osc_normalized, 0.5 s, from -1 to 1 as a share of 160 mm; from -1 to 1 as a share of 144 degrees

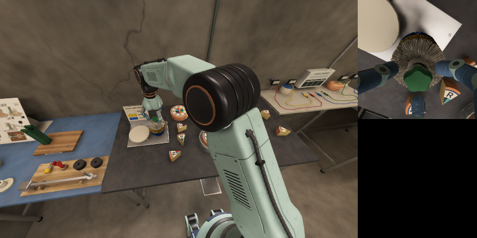R 510 259 156, 0 0 -100, -2 -100 0, 53, tips 0 -35 146, 31 16 146, -29 18 146. Base. Camera 51 198 628, 67 -10 -73, -15 -99 0

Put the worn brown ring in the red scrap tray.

[-0.011, -0.148, 0.203, 0.005, -0.032, -0.022, 0.25, 0.000, 0.007, 0.001, 0.000, 0.000, 0.000, 0.000, 0.000, 0.000, 0.000, 0.000, 0.000]
